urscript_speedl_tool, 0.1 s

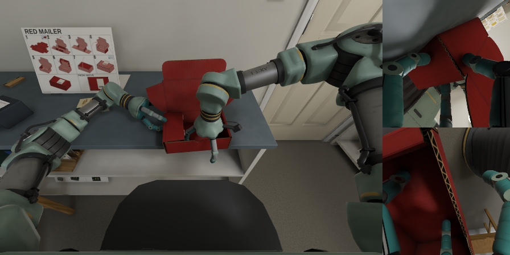R 54 454 313, -2 100 0, -67 -1 -74, 120, tips 0 -68 147, 59 34 147, -59 34 147. L -106 420 408, 90 28 -34, 38 -10 92, 58, tips 0 37 146, 32 -19 147, -31 -19 147. Base. Head 0 49. Camera 1271, 0 75 66, 100 0 0

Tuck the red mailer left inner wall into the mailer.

speedl(in_tool([0.000, 0.000, 0.000, 0.00, 0.00, 0.00]), a=5) # right
rq_move(38) # right
set_thumb([0.000, 0.000, 0.000]) # right
set_index([0.000, 0.000, 0.000]) # right
set_middle([0.000, 0.000, 0.000]) # right
speedl(in_tool([0.000, 0.000, 0.000, 0.00, 0.00, 0.00]), a=5) # left
rq_move(179) # left
set_thumb([0.000, 0.000, 0.000]) # left
set_index([0.000, 0.000, 0.000]) # left
set_middle([-0.002, 0.011, 0.003]) # left
set_base([0.000, 0.000, 0.00])
set_head([0.00, 0.00])
